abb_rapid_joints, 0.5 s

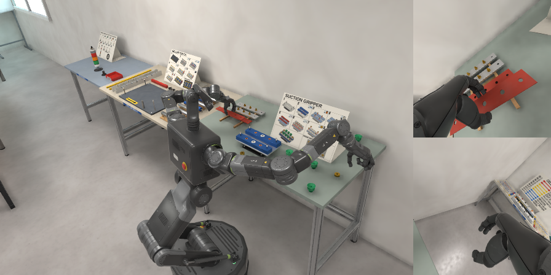R joints 132 68 -111 70 69 -84 52, 523 -607 1073, 0 0 -100, 60 -80 0, 46, tips 15 16 124, 23 77 125, 6 78 126, -10 40 66, -22 39 60. L joints 96 76 -84 114 64 -71 52, 495 369 943, 1 -1 -100, -98 -18 0, 40, tips 15 -18 124, 24 -73 125, 6 -73 125, -10 -41 61, -21 -40 55. Torso joints 228. Base. Camera -577 -1288 2066, 39 74 -55, 85 -52 -11
T_ROB_R: MoveAbsJ [131.9,67.6,-111.0,70.3,68.5,-83.8,51.9], vmax, fine, tool0;
T_ROB_R: g_MoveTo 45.8;
T_ROB_R: Set_thumb [15.0,16.2,123.8];
T_ROB_R: Set_index [23.5,76.6,125.1];
T_ROB_R: Set_middle [6.3,77.5,125.8];
T_ROB_R: Set_ring [-9.7,40.3,65.6];
T_ROB_R: Set_little [-21.6,39.3,59.7];
T_ROB_L: MoveAbsJ [96.5,76.0,-84.3,113.8,64.4,-70.9,51.7], vmax, fine, tool0;
T_ROB_L: g_MoveTo 40.5;
T_ROB_L: Set_thumb [14.7,-17.6,124.3];
T_ROB_L: Set_index [23.8,-73.0,125.1];
T_ROB_L: Set_middle [6.3,-73.2,125.4];
T_ROB_L: Set_ring [-9.6,-40.9,60.9];
T_ROB_L: Set_little [-21.5,-40.4,55.4];
Set_torso [228.0];
Set_base [0.0,0.0,0.0];

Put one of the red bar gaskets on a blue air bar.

T_ROB_R: MoveAbsJ [132.3,67.6,-110.9,70.2,68.5,-84.1,51.7], vmax, fine, tool0;
T_ROB_R: g_MoveTo 46.2;
T_ROB_R: Set_thumb [14.8,16.1,123.8];
T_ROB_R: Set_ring [-9.7,40.2,65.0];
T_ROB_R: Set_little [-21.4,39.3,59.7];
T_ROB_L: MoveAbsJ [104.3,61.5,-85.2,118.1,65.2,-83.7,66.8], vmax, fine, tool0;
T_ROB_L: g_MoveTo 25.6;
T_ROB_L: Set_thumb [14.9,-23.8,123.5];
T_ROB_L: Set_index [23.5,-70.2,124.6];
T_ROB_L: Set_middle [6.3,-69.7,124.6];
T_ROB_L: Set_ring [-9.8,-40.2,61.2];
T_ROB_L: Set_little [-21.2,-40.4,55.3];
Set_torso [225.6];
